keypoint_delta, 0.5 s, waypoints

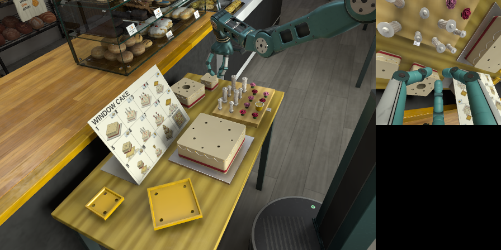R 86 637 1088, -23 94 -25, -54 -34 -77, 23, tips 0 -23 151, 16 9 150, -16 9 150. Base. Camera 782, -5 65 76, 100 7 0

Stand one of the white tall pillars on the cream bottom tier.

R596502518525502568567526528t500498501i506503502m494503502
